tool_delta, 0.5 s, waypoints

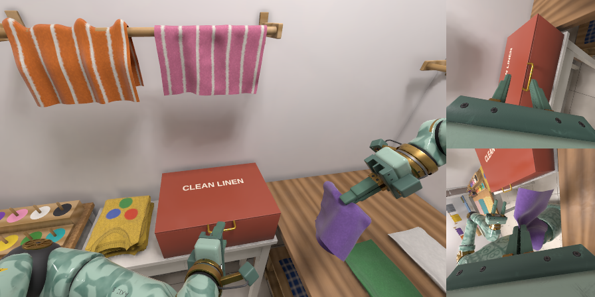R 276 326 277, -71 70 -10, 69 72 10, 3. L -5 453 270, 21 41 89, 7 90 -43, 40. Base. Head 0 34. Camera 662, 0 57 82, 100 0 0

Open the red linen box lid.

R500500500500500500498 L484531535500499499500 B500500500
